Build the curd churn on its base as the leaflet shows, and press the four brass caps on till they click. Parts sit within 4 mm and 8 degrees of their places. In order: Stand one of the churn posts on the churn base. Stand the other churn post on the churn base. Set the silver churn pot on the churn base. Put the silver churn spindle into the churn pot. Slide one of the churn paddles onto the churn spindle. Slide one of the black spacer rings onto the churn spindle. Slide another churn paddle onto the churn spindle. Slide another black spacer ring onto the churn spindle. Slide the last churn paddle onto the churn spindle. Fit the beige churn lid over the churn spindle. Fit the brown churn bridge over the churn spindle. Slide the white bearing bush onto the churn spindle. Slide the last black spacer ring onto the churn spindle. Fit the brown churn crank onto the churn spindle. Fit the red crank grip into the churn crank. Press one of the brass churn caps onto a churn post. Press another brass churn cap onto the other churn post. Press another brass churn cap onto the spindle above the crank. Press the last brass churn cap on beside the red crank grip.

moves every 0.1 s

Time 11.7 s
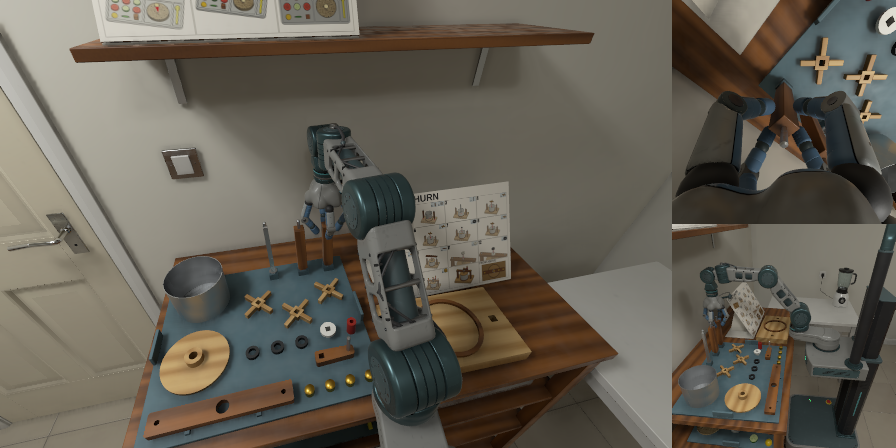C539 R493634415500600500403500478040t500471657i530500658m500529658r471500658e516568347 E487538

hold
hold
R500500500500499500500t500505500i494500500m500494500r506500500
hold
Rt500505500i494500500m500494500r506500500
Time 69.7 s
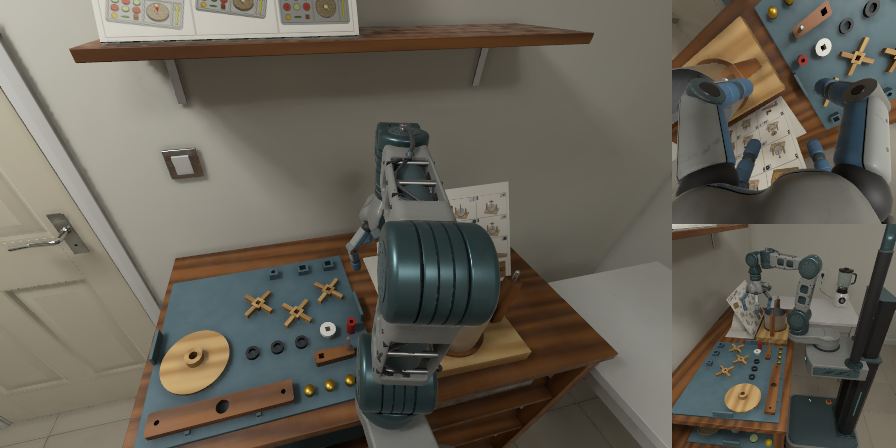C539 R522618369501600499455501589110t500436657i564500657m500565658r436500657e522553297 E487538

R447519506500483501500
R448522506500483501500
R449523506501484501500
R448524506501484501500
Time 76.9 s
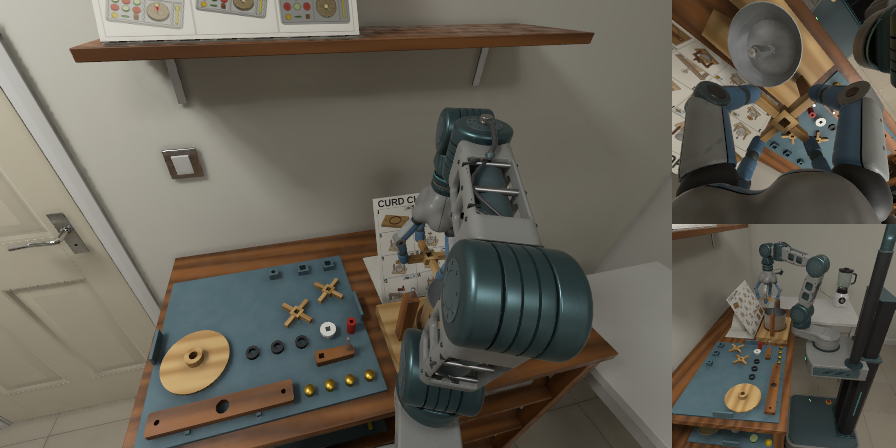C539 R551607361500600500402500483091t500446657i555500657m500556658r445500657e537554291 E487538

R545479492
R538484494500499500500
R531490496
R521498499
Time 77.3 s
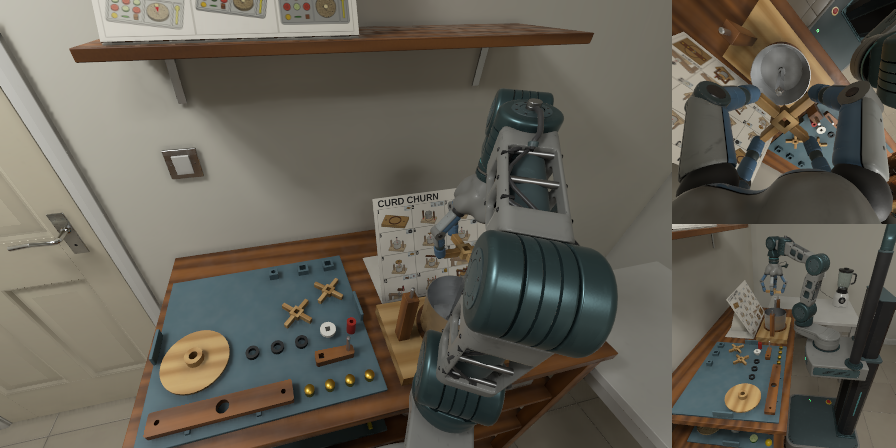C539 R566601359499600500402499481091t500446657i555500657m500556658r445500657e543553293 E487538

R511506501
R503509502
R499508502
R498507502
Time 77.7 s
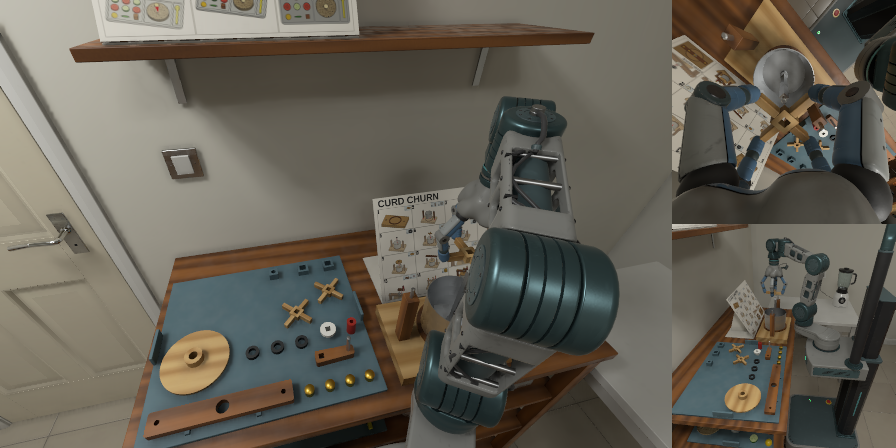C539 R568605359500600500402500481091t500446657i555500657m500556658r445500657e543553293 E487538

R498505501
R498503501
R499502500
Re496500502
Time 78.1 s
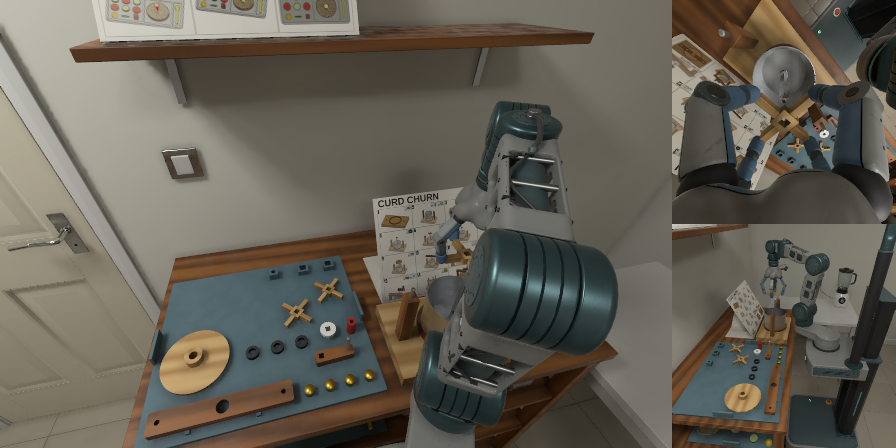C539 R567606360500600500402500481091t500446657i555500657m500556658r445500657e543553293 E487538

R500501500
hold
hold
hold
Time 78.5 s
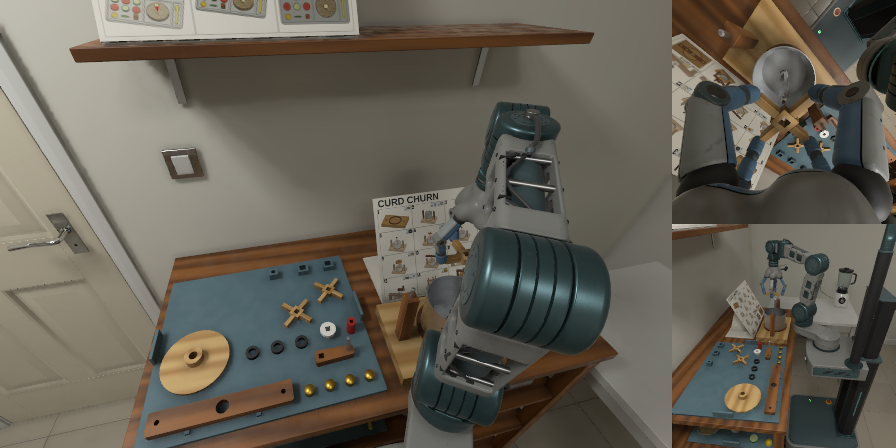C539 R567606360500600500402500481091t500446657i555500657m500556658r445500657e542553293 E487538

R504500498
R507501496
R509503494500499500500
R509504495
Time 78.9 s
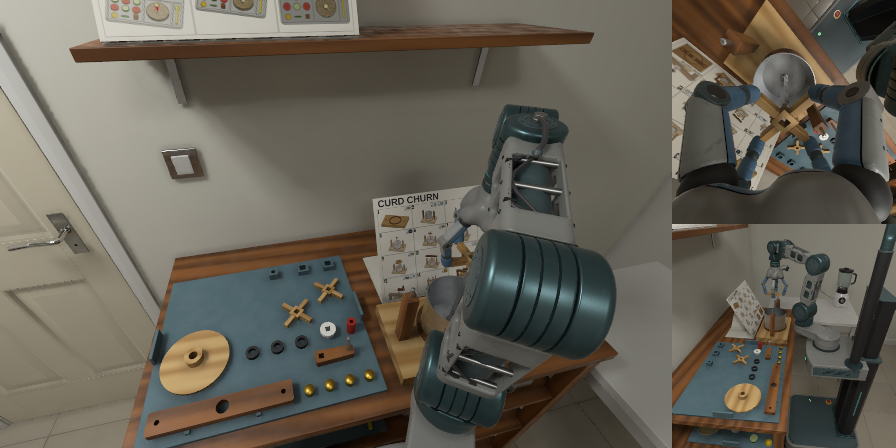C539 R570607358500600500402500480091t500446657i555500657m500556658r445500657e543553292 E487538

R505504497
R502505499
R500505500
R500506500
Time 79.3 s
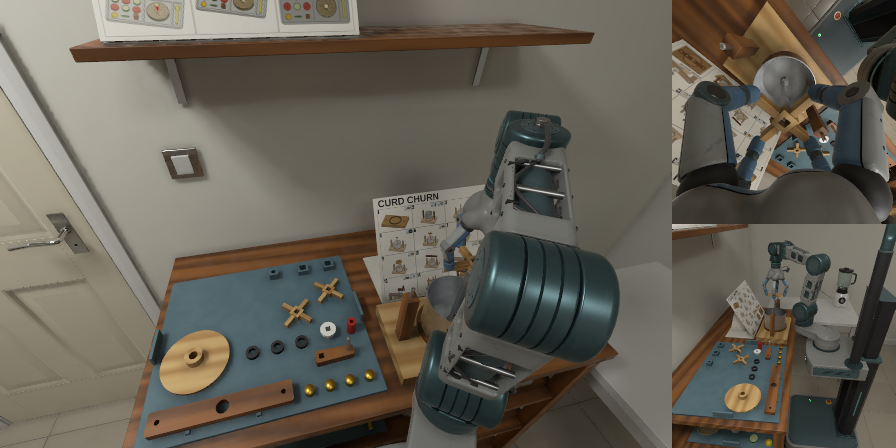C539 R571609358500600500402500480091t500446657i555500657m500556658r445500657e543554292 E487538

R500507500
R500508500
R500508499
R500508499
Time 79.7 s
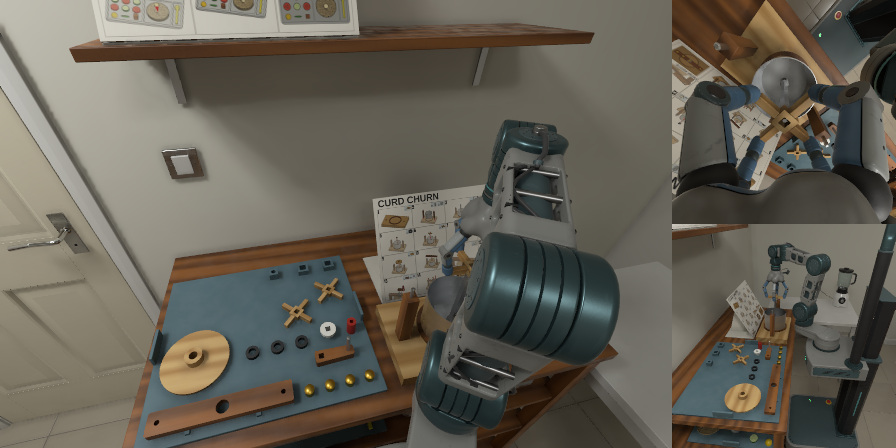C539 R571613357500600500402500480091t500446657i555500657m500556658r445500657e543554291 E487538

R500508500
R500508500
R500505500
hold
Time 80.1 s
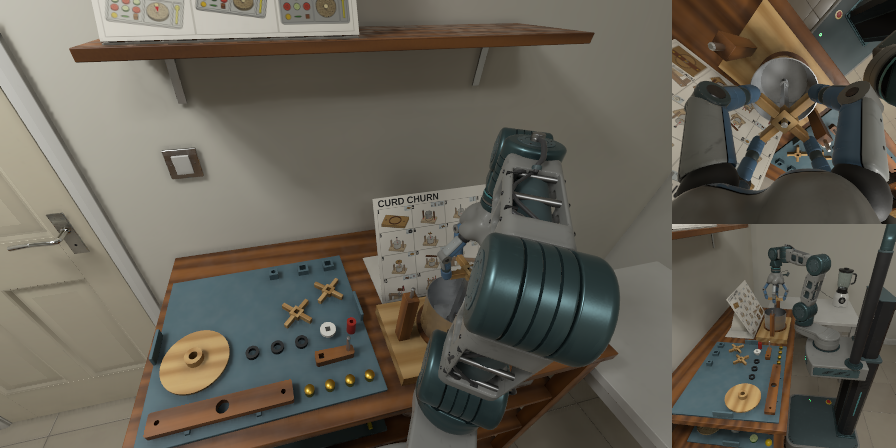C539 R571615357500600500402500480091t500446657i555500657m500556658r445500657e543554291 E487538

hold
R500508501
R500518501
R500528500
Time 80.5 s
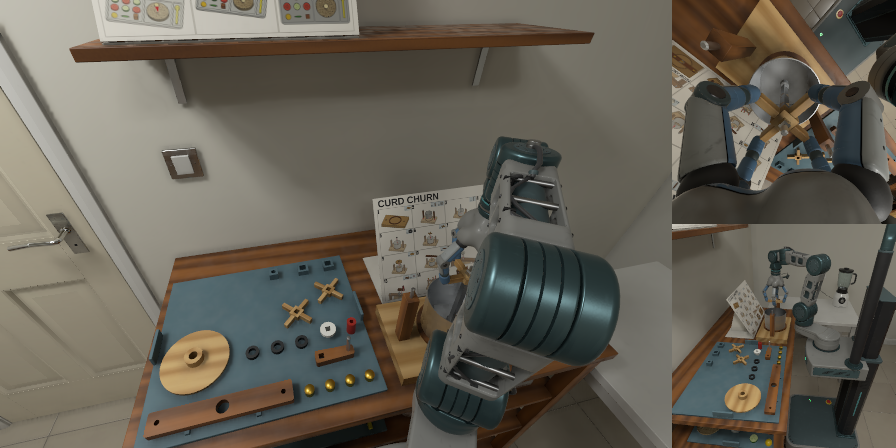C539 R571620358500600500402500480091t500446657i555500657m500556658r445500657e543554291 E487538

R500533500
R500530500
R500524500
R500516499
